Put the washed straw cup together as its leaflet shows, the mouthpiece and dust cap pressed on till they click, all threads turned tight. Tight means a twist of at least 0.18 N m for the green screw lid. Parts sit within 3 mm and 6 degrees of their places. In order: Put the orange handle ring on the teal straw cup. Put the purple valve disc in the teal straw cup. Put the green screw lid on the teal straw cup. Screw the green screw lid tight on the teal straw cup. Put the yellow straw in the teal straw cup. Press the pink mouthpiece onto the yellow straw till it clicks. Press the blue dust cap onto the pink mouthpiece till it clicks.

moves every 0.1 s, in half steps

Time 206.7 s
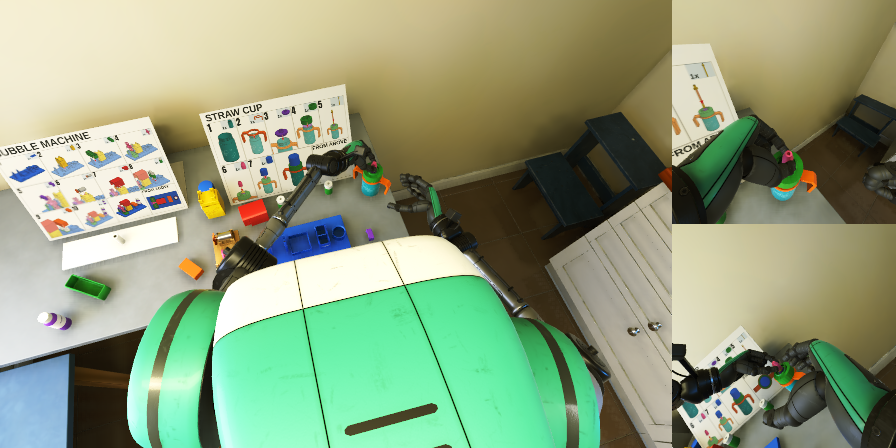C564 R546717383412524540541500591081t515499624i521595625m504595625r487595622l473593608e611682268 L531727413566575496493501400003t516465624i516439625m506455562r490457556l478458551e459679317

L498496498
hold
hold
hold
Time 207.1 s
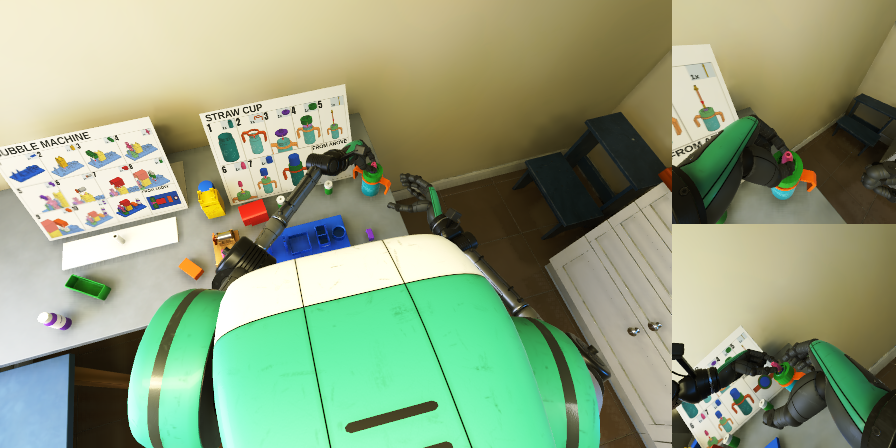C564 R546717383412524540541500591081t515499624i521595625m504595625r487595622l473593608e611682268 L531727413566575496493500400003t515465624i516440625m506455562r490457556l478458551e458679317

L500496500
L500492500
hold
Lt503479492
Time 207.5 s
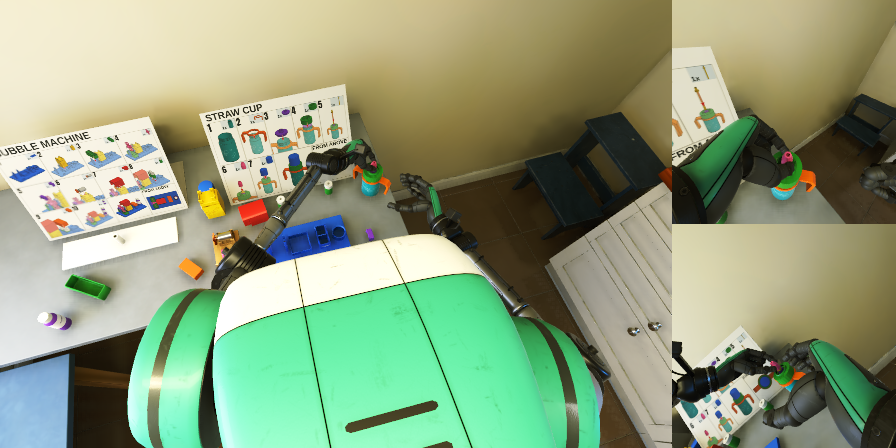C564 R546717384412524540541500591081t515499624i521595625m504595625r487595622l473593608e611682268 L531726413565575496493500400003t514465624i516440625m506455562r490457556l478458551e458679316

hold
hold
L500502500t501489497i502510497
L500506500t499500500i500501500
